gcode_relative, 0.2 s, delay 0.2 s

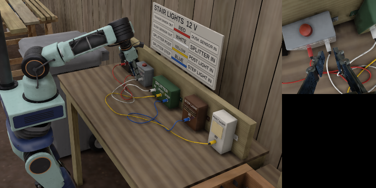R 606 205 927, 35 1 -94, -3 -100 -2, 28. Base. Camera -215 -1240 1778, 44 74 -51, 87 -49 3

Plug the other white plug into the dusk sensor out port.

G91 G1 X-30.0 Y0.3 Z32.1
